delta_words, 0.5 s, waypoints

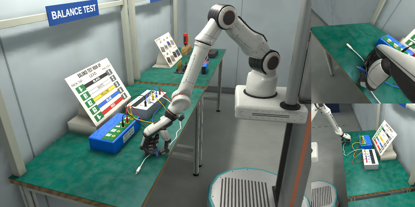R -35 757 1055, 2 98 -22, -100 1 -4, 8, tips 24 46 155, 25 88 157, 9 62 105, -14 57 94, -30 56 85. Base. Camera 756, -2 42 91, 100 5 0

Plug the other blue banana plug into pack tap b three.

R right 3 down 4 away 5 tipaway 0 close 1t501501499i500499500m500500500l499500500 B500500500
